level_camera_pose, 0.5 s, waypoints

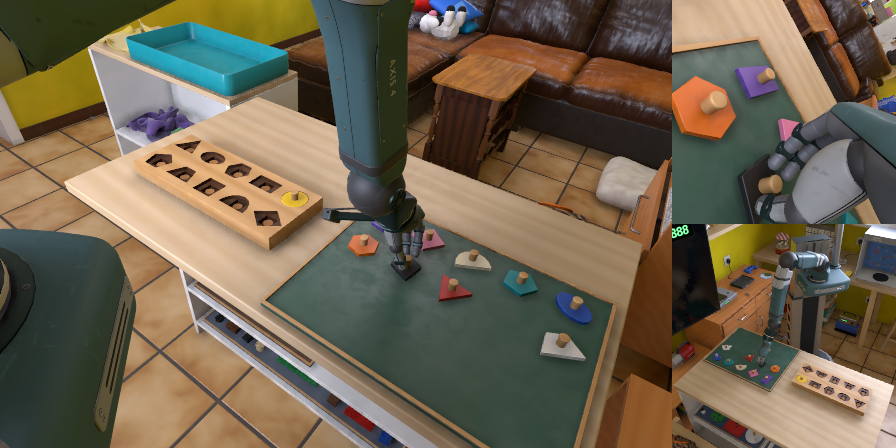R 151 522 541, 21 97 -11, 47 0 88, 25, tips 15 27 124, 24 66 125, 6 67 125. Base. Camera 559, 3 64 77, 100 -5 0
R538631385521597489547500588025t500500500i500500500m500500500 B500500500

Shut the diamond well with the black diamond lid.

R538631385494599509583500556025
